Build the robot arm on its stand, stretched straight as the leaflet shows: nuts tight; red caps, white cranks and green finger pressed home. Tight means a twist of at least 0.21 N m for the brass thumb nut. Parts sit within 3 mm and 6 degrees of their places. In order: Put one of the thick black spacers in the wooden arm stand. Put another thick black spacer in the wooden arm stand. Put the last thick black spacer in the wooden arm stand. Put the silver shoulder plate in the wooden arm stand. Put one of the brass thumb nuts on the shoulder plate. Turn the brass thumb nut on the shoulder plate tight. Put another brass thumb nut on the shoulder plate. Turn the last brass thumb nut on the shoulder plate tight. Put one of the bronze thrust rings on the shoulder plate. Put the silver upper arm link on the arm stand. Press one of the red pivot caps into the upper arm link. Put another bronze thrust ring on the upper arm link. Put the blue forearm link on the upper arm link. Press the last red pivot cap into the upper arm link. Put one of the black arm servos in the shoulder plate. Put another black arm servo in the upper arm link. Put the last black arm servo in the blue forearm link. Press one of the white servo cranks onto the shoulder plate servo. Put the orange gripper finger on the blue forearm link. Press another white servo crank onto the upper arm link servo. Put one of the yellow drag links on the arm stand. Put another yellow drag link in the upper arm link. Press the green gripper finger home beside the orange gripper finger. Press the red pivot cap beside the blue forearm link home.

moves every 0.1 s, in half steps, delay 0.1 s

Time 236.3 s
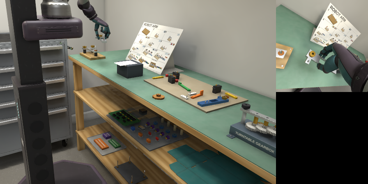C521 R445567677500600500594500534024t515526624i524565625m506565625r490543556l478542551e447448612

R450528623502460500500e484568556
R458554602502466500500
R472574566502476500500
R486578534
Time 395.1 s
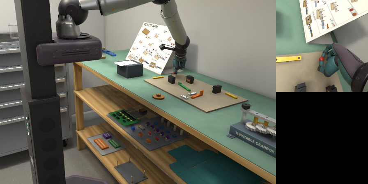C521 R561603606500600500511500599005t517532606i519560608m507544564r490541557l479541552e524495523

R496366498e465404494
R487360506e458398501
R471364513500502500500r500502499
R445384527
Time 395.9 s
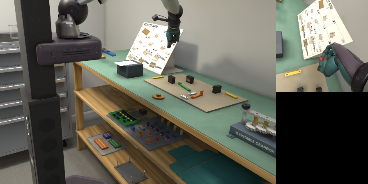C521 R547568613500600501512499599005t518532606i519560608m507545563r490543556l478541551e510465524

R373494563500506500500
R371496564
R371498564502506500500
R373498565
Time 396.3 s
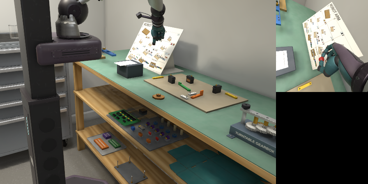C521 R527567624500600501515499599005t518532606i519560608m507545563r490543556l478541551e502458533

R375498567502506500500
R377498571
R378498573500506500500
R378498575
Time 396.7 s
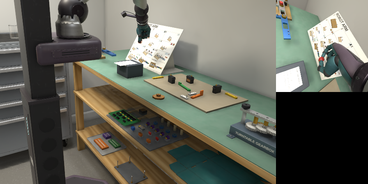C521 R507567636499600502518498598005t518532607i519560608m507545563r490543556l478541551e490453546

R380498579502506500500
R385496580502506500500
R387496584
R388496588502506500500
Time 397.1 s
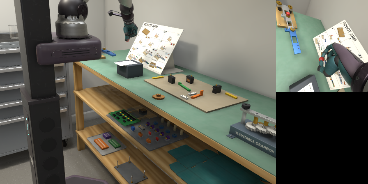C521 R488567649499600502521498598005t518532607i519560608m507545563r490543556l478541551e474451561

R390498590
R390498592500506500500
R392498591
R392498593502506500500
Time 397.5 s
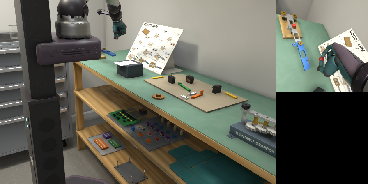C521 R470567664499600502524498597005t518532607i519560608m507545563r490543556l478541551e454453573

R394506591
R405532582502504500500
R421558566502504500500
R449576542
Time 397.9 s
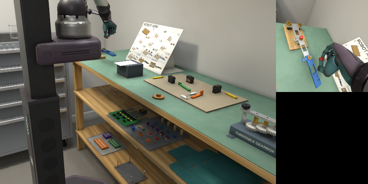C521 R454570679499600502526498596005t518532607i519560608m507545563r490543556l478541551e435461582

R474576519
R491554505
R498528498
hold
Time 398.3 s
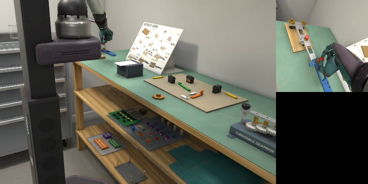C521 R449581683499600503527498596005t518532607i519560608m507545563r490543556l478541551e429472589

hold
hold
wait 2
Rt502508496
R500496496
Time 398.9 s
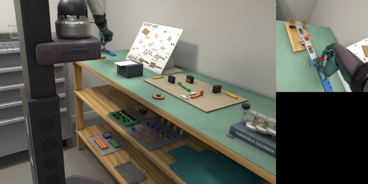C521 R449582683499600503527498596005t518532607i519560608m507545563r490543556l478541551e429472589

hold
hold
R504504498497500488500
R506508497493502477500
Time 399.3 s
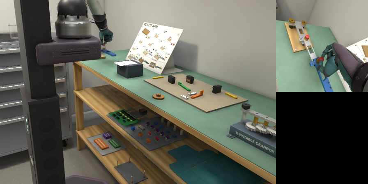C521 R449582683499600503527498596005t519532606i519560608m507545563r490543556l478541551e429472589

R502508500495500476500
R500504498
R502500498499500494500
hold
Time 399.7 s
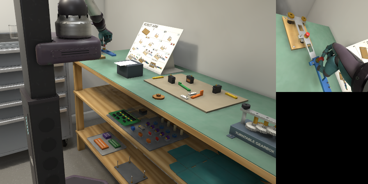C521 R450583683509600500527497596005t519532606i519560608m507545563r490543556l478541551e419477590

hold
hold
R498500498500500498500
R498504498500500496500
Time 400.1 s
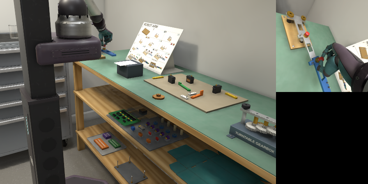C521 R450584683510600500527497596005t519532606i519560608m507545563r490543556l478541551e419477590

R498506498
R500508498
R500506498
R500506498
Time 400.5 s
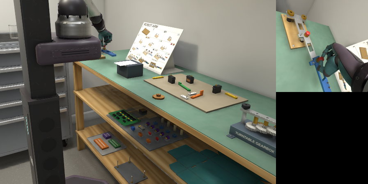C521 R450585683511599499527497596005t519532606i519560608m507545563r490543556l478541551e417478590

hold
hold
hold
Rt499507497i501491495
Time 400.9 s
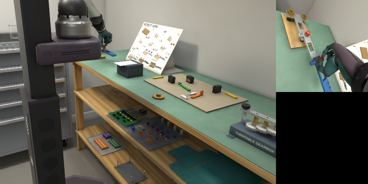C521 R450586683511599500527497596005t519532606i519560608m507545563r490543556l478541551e417479590

hold
hold
hold
R502502498500502500500
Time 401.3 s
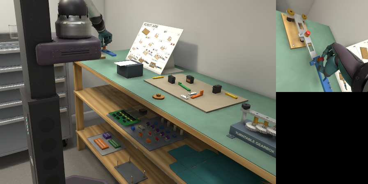C521 R450586683511599500527497596005t518532607i518560608m507545563r490543556l478541551e417479590

R502506498
R502508498
R500512496
R500514496
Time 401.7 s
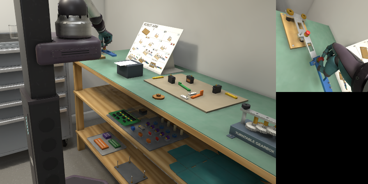C521 R450586683511599500528497596005t518532607i518560608m507545563r490543556l478541551e417480591

R500516496
R500518496
hold
hold
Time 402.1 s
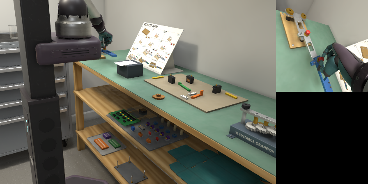C521 R451587683511599500528497596005t518532606i518560607m507545563r490543556l478541551e417480591

hold
R498508496
R498504496
R498498496
R498494496
R500492496
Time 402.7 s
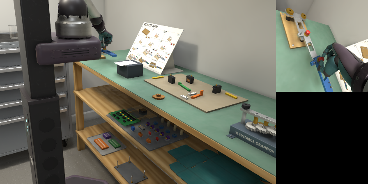C521 R450587683511599500528497596005t518532606i518560608m507545563r490543556l478541551e417480591

R500490496
hold
hold
hold
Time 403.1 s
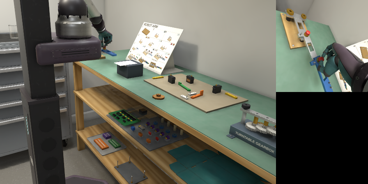C521 R450586683511599499528498596005t518532606i518560608m507545563r490543556l478541551e417480590

hold
Rt500504498i501495498
Rt500500499i500499500
Rt500498500i500502500
Rt500496500i500504500
Rt499493500i499508499m500499503r500499502l500499501
Rm500500506r500497503l501497503
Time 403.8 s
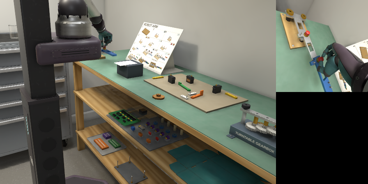C521 R450585683511599499528497596008t518530606i518563608m507545563r490543556l478541551e417479590

Rt499498500i499504500m500500506r500498506l500498505
Rm500500506r500499504
Ri500499500m500499505l500500502
Rm500499504r500500502l501500502
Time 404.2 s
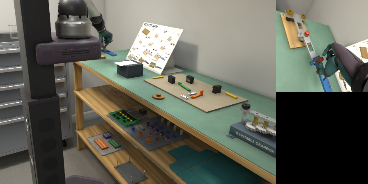C521 R450585683511599499528497596016t517525607i517569608m507544570r490541561l478539555e417479590

R500490498500500502500
R500474498r500500502
R502444496r500500502l500500502e498472484
R503412494500500502500m500500501r500500502e497454472
